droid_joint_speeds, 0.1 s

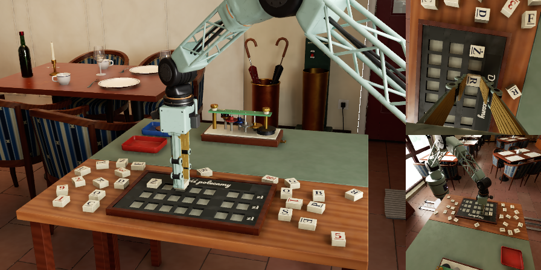R joints 30 53 72 0 54 149, 855 -486 55, 0 0 -100, 0 -100 0, 43. Torso joints 12. Base. Camera 351 854 690, 29 -90 -33, -95 -30 -2

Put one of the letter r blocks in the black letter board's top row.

[0.00, 0.01, 0.01, 0.00, -0.03, 0.00, 0.81, 0.000, 0.000, 0.000, 0.00]
